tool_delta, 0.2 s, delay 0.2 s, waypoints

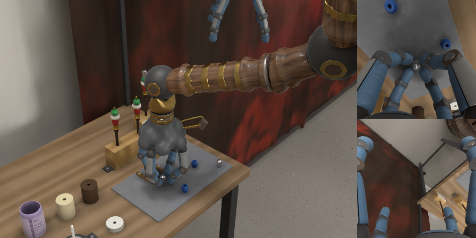R 186 574 1402, 0 100 0, -73 0 -68, 195, tips 0 -110 179, 109 0 179, 0 109 179, -109 0 179. L -39 827 989, 0 100 0, 89 0 -46, 26, tips 0 23 178, 23 0 178, 0 -22 178, -22 0 178. Camera 852, 0 55 84, 100 0 0

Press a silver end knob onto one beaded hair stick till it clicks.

R500499500500500500500 L500500500500500500492t500496500i496500500m500504500r504500500
